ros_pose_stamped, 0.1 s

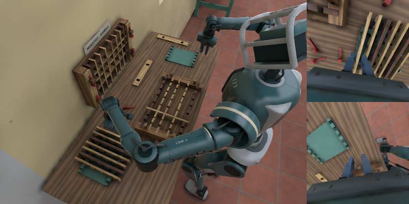R 420 -340 172, 0 0 -100, -100 1 0, 22. L 507 385 114, 0 -1 -100, -24 97 -1, 22. Base. Camera 59 678 1039, 35 -47 -81, -79 -61 1
right_pose: {position: {x: 0.4201, y: -0.3398, z: 0.1720}, orientation: {x: 0.704, y: -0.710, z: 0.001, w: 0.002}}
right_gripper: {position: 0.0223}
left_pose: {position: {x: 0.5073, y: 0.3852, z: 0.1139}, orientation: {x: 0.120, y: -0.993, z: 0.003, w: 0.003}}
left_gripper: {position: 0.0219}
base: {forward: 0.0000, left: 0.0000, turn_left: 0.000}

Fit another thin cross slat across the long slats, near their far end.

right_pose: {position: {x: 0.4203, y: -0.3398, z: 0.1719}, orientation: {x: 0.704, y: -0.710, z: 0.001, w: 0.002}}
left_pose: {position: {x: 0.5288, y: 0.4193, z: 0.0959}, orientation: {x: 0.119, y: -0.993, z: 0.000, w: -0.001}}
base: {forward: -0.0001, left: -0.0003, turn_left: 0.000}
